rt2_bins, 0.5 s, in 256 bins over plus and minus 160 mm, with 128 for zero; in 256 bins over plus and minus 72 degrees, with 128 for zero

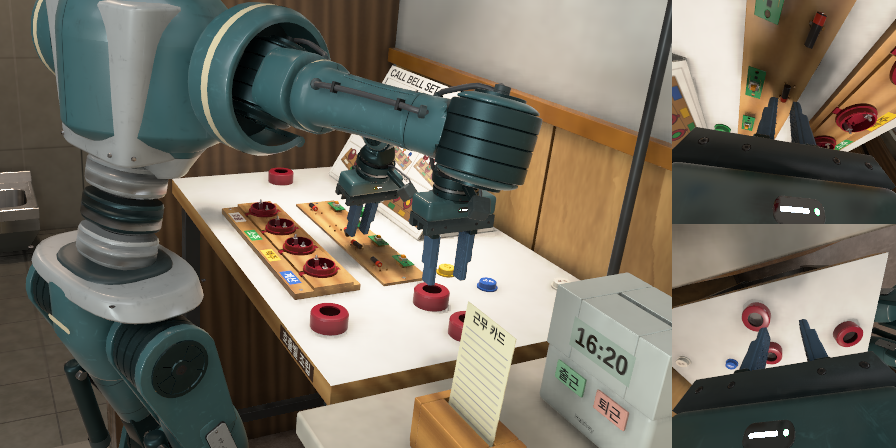R 280 -355 117, 0 0 -100, -94 34 0, 42. L 434 -44 45, 6 25 -97, -97 23 0, 19. Base. Camera -546 -920 575, 67 64 -37, 71 -70 7

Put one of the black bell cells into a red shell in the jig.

0 128 128 128 128 128 128 158 128 128 111 128 128 128 255 128 128 128
